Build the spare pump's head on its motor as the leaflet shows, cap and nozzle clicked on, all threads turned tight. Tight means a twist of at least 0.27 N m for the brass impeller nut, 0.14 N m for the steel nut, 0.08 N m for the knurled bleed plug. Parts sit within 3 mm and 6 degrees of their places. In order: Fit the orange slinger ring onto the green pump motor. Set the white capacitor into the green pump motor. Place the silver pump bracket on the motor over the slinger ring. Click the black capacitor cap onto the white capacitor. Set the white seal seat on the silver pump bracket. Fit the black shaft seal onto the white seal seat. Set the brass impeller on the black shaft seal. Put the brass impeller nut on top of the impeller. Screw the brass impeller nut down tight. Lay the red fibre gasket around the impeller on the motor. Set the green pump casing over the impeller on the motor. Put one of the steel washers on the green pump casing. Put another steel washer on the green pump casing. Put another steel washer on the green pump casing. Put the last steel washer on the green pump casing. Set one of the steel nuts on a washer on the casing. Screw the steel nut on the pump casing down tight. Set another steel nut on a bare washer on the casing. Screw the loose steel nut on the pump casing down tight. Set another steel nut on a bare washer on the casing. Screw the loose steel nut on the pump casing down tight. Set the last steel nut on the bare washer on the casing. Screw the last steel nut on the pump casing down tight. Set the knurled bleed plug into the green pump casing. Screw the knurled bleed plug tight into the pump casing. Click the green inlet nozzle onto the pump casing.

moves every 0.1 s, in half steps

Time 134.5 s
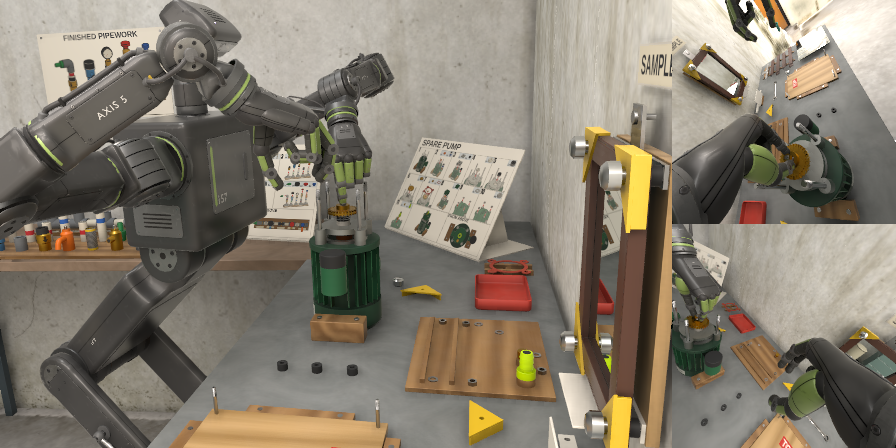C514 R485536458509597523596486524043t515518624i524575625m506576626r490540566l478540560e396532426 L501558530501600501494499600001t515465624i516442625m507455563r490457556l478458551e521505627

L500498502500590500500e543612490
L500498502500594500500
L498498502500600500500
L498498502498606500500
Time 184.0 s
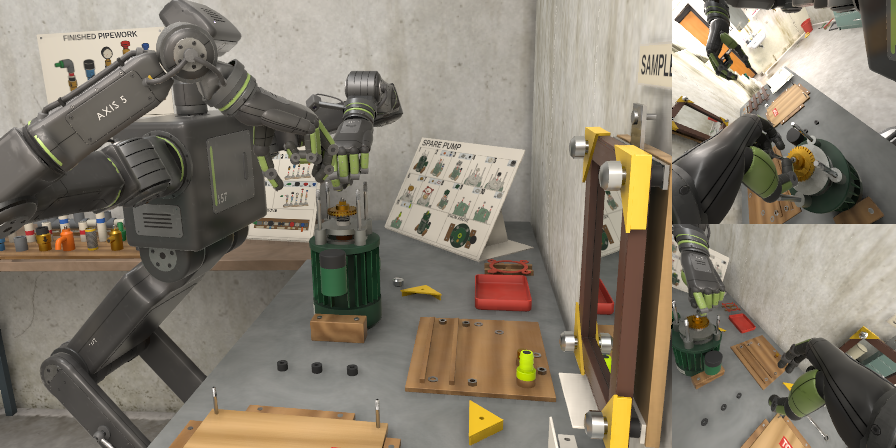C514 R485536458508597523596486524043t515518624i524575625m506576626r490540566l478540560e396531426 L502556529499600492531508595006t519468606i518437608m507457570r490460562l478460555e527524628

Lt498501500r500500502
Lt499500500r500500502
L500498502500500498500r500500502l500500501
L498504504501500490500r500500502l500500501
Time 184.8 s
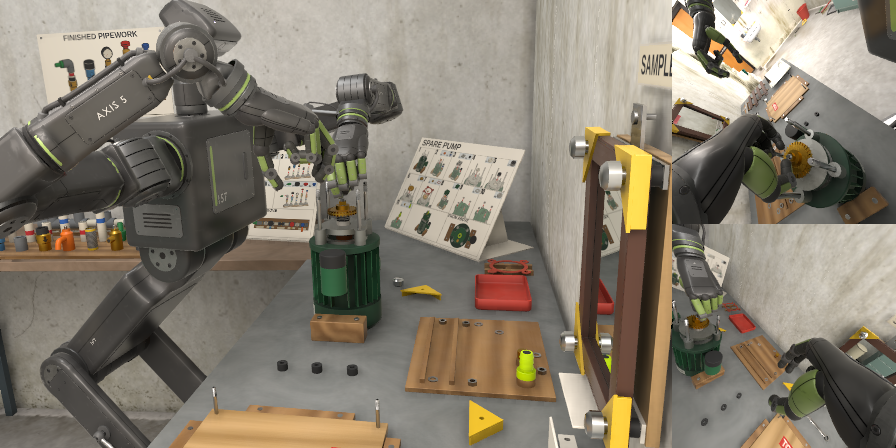C514 R485536458508597523596486524043t515518624i524575625m506576626r490540566l478540560e396531426 L502559529510599494531503595007t518469606i518437608m507456574r490460566l479461559e527522627

L498522504
hold
hold
L498498502
hold
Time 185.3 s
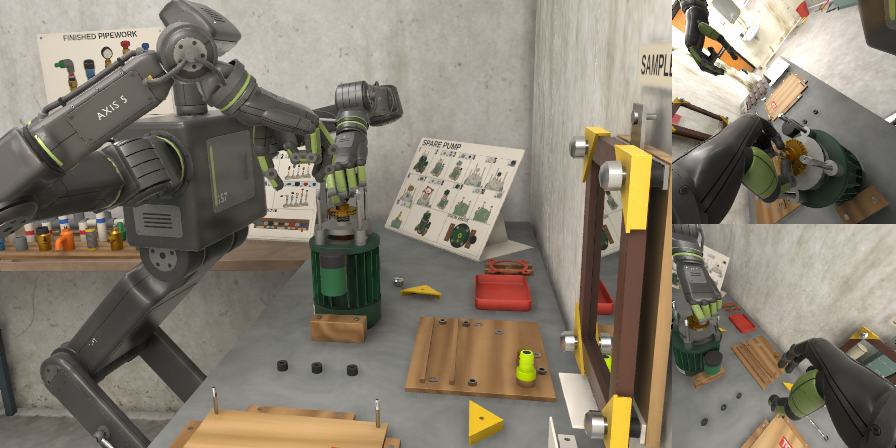C514 R486536458508597523596486524043t515518624i524575625m506576626r490540566l478540560e396531426 L502563529510599494531503595007t518469606i518437608m507456574r490460566l479461559e527523627

hold
L500502502
L500504502t500495500i501506499
Li500501499
Lt500499500
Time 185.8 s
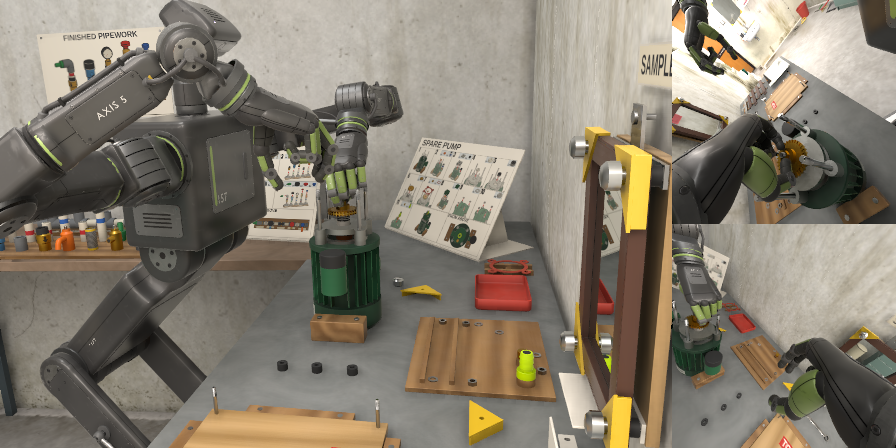C514 R485536458508597523596486524043t515518624i524575625m506576626r490540566l478540560e396531426 L502563529510599494531503595005t518468606i518438608m507456574r490460566l479461559e527524627

Lt500497498i500504497m500500499r500500499l500500499
Lt501497498m500500498r500499498
L498502502t501498499i501504499m500500497l500500498
hold
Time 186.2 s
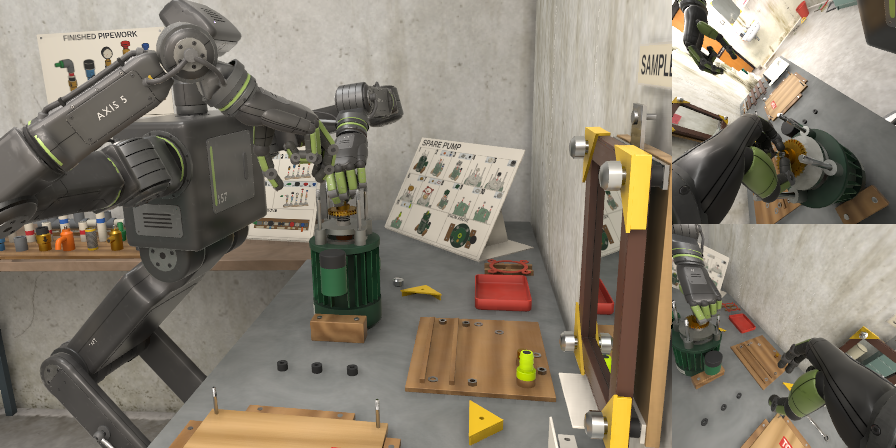C514 R485536458508597523596486524043t515518624i524575625m506576626r490540566l478540560e396531426 L502563529510599494531503595003t517466605i518441606m507456572r490459564l478461558e527524627

Lt500497500i500502500r500500499
Lt500496499i500503499m500500499r500500499l501500499
Lt500495499i500504499
Lt501494498i501505498m500500499r500500499
Lm500500499r500500499l500500499
Lt501493497i501506497
Lt501492497i501507497m500500499r500500499
Ll500499499
Lt502491496i502508496m500500499r500499499
hold
Lt502489495i502509495m500500499
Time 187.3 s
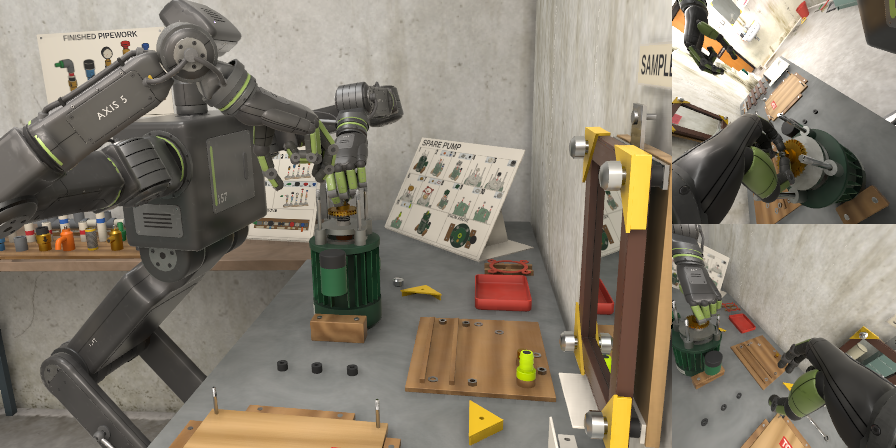C514 R486536458508597523596486524043t515518624i524575625m506576626r490540566l478540560e396531426 L502563529510599494531503595002t518466605i519441607m507456569r490459561l478460555e527524627

hold
Lt501488495i501510495m500500499r500500499l500500499
hold
Lt502487494i502511494m500500499
hold
L498502502500504498500t502486493i502513493m500500499r500500499
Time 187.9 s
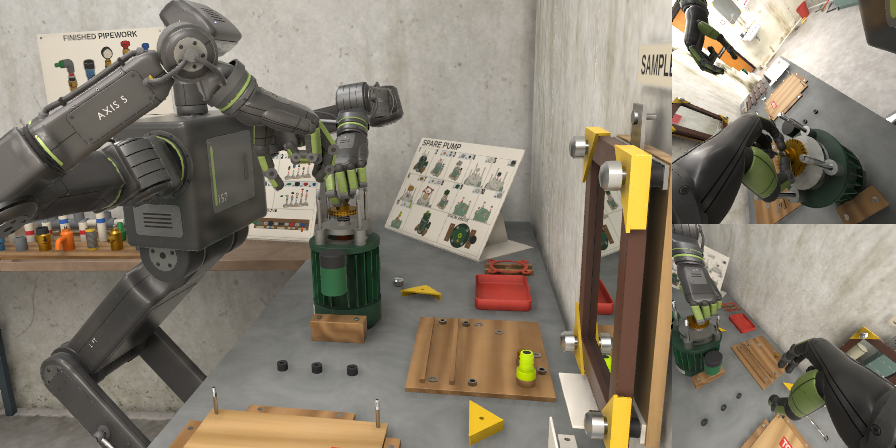C514 R486536458508597523596486524043t515518624i524575625m506576626r490540566l478540560e396531426 L503563529510599494531503595001t518465606i521441607m507456568r490459560l478460555e527524627

L496502502500530498500
L496502502502560500500t502485492i500514492m500500499l501500499
L496502502502584500500e516540459
L496502500500596500500t501484491i500515491m500500499r500499499
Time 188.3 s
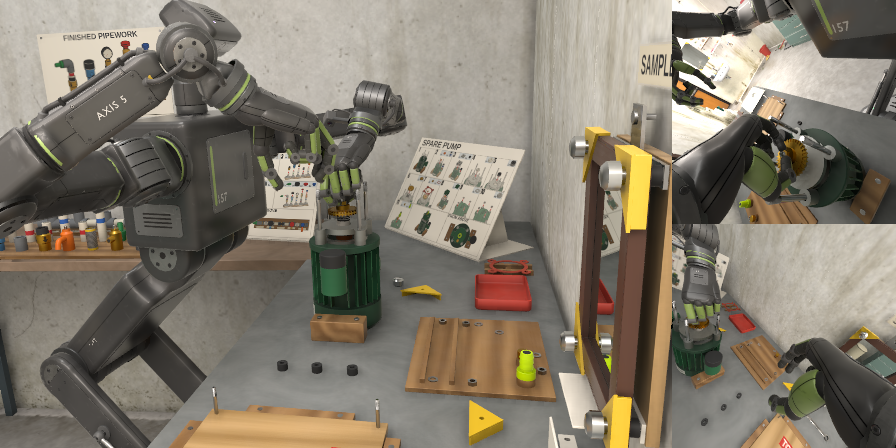C514 R485536458508597523596486524043t515518624i524575625m506576626r490540566l478540560e396531426 L502563529508599491564502577001t520465606i520442607m507456567r490459560l479460554e529529623

L496502500500600500500e516534425
L494502502500596500500t498484490i503516490l500499499
L496506504500566502500t494484488i503516487m500500499r499500499
L496504506500530502500
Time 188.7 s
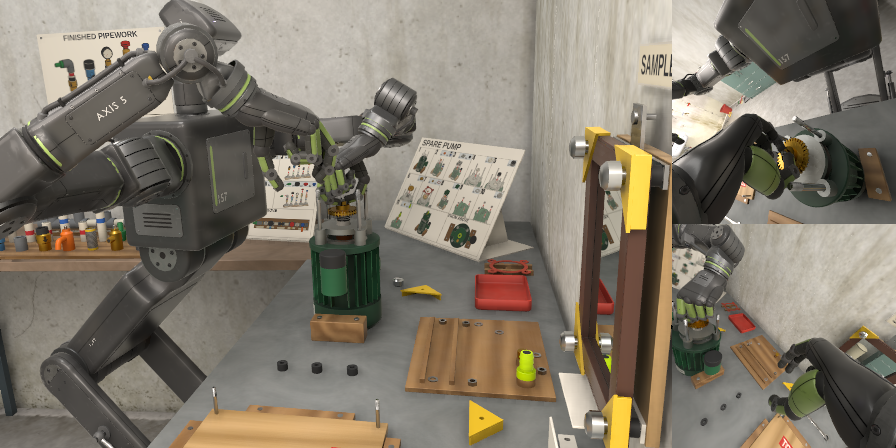C514 R486537458508597523596486524043t515518624i524575625m506576626r490540566l478540560e396531426 L501563528500599488597503526000t526463605i519442608m507456566r490458558l479459553e531535609

hold
Lt494483489i504518487
Lt495487492i503514490
L496500506t498495498i501505497
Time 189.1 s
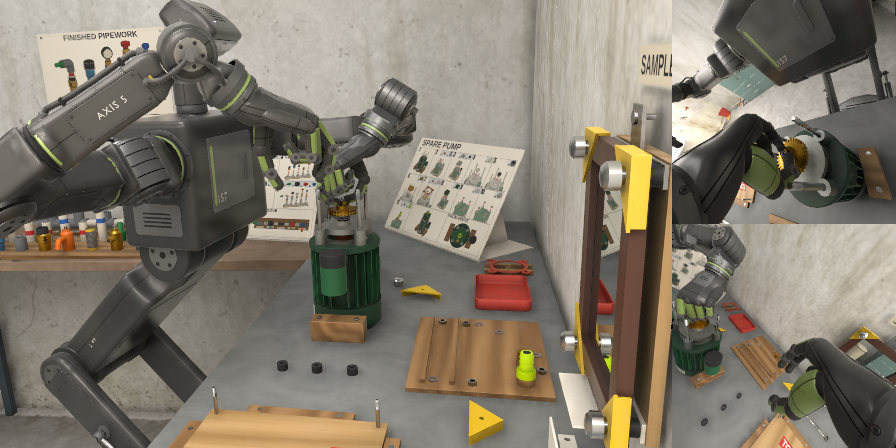C514 R486536458508597523596486524043t515518624i524575625m506576626r490540566l478540560e396531426 L501563529500599488597503524000t525463605i518442608m507456565r490458558l478459553e532535608

L498496504t500501500i500499500
L498480504t500504500i500497500e500484496
L498462504t500504501i500496500e498472498
L500450502i500497500
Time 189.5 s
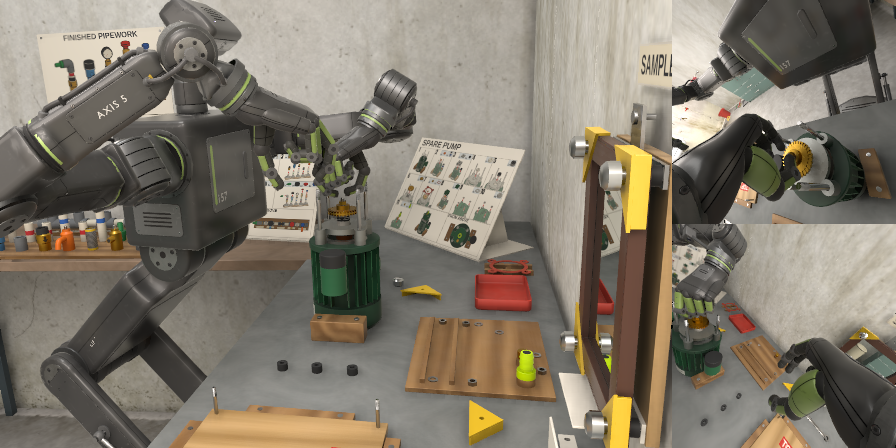C514 R486537458508597523596486524043t515518624i524575625m506576626r490540566l478540560e396531426 L501558529500599489597503524004t526466606i518439608m507456565r490458558l478459553e531532608

L498458502t497502500i500498500m500500503r500500502l500501502
L498470502t495501500m500500506r500500503l500502503
Lt494501500m499500506r500500504l500501502
L500498502t495501500m499500505r500500503l500500502
